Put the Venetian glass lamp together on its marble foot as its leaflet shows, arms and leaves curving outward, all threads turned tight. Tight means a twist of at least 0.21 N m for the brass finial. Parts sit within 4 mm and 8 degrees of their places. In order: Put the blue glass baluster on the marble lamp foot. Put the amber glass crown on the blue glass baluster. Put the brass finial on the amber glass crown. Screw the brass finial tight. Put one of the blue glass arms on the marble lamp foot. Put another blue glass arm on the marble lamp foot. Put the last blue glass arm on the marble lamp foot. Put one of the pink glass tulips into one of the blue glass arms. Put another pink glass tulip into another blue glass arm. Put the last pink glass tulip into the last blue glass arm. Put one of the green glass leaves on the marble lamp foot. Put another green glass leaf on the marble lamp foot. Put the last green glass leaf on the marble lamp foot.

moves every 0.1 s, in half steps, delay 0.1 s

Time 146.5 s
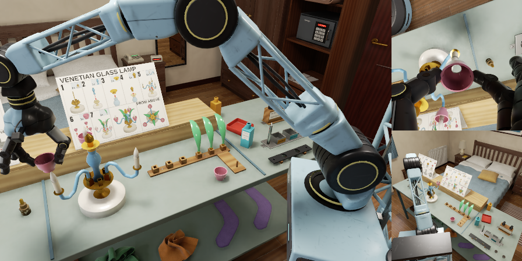C532 R397626409500600503401500487046t500464675i530596676m500534678r470595677e508526398

R506524499
R504526501
R502532502
R502538502
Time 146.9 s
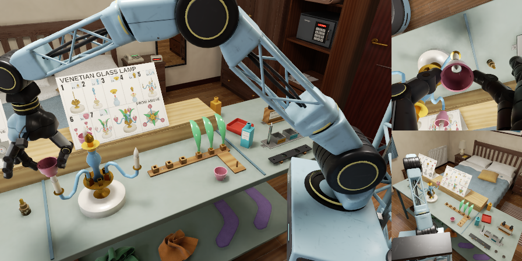C532 R398631408499600503401500487046t500464675i530596676m500534678r470595677e508525398

R502542502
R503544504
R501548504
R500548502
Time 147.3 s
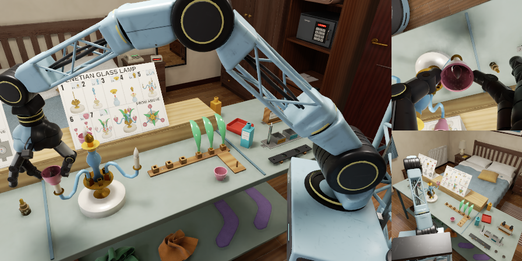C532 R398639409499600503401500487046t500464675i530596676m500534678r470595677e506528399

R502540502
R502530502
R502514502
R500504500
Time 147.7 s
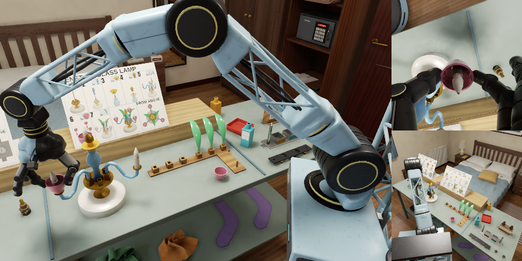C532 R398648409499600503401500487046t500464675i530596676m500534678r470595677e504530399

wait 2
Rt500507499m500489498
Rt500500501m500499500
Rt500499500m500501500
hold
Rt500499500m500501500
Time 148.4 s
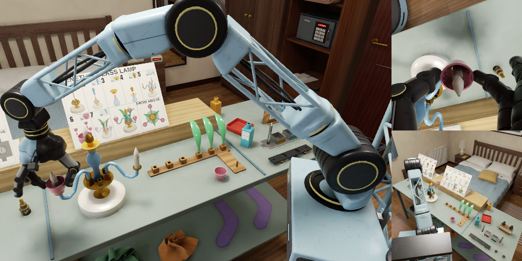C532 R398648409499600503401500487050t500463676i530596676m500536678r470595677e504531399

Rt500499500
Rt500495500i500502499m500504500r500502499
Rt500491500i500515491m500508500r500515491
Ri500520488r500521488
Ri500519487r500522486
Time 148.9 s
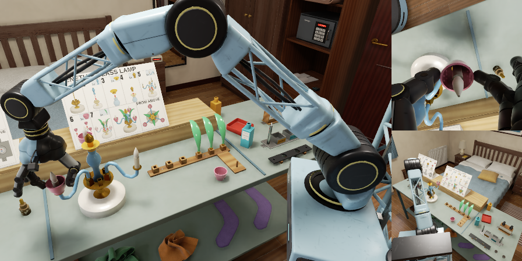C532 R398649409499600503401500487058t500459676i530600674m500540678r470599675e504531399

Ri500514490r500515489
R500496500i500510492
R500478500t500497500m500502500r500504496
R502454500i500503497r500503497
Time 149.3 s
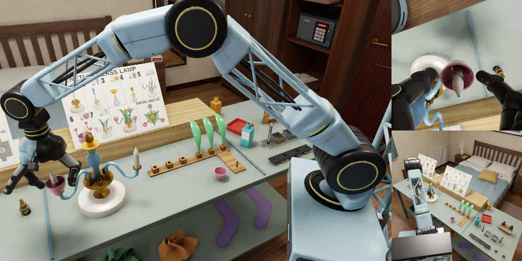C532 R398648409499600503401500487067t500454676i530621660m500544678r470621660e504531399

R507432495t500498500m500502500r500504496
R518426487i500501499
R547434477500498500500
R581448472e572432477
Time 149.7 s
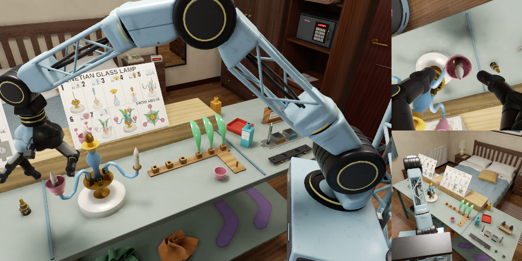C532 R400636408499600503401499487071t500452676i530624657m500546678r470621660e509525398

R611468482500496498500
R629488495500494498500
R635506513500494498500
R636514521500494498500
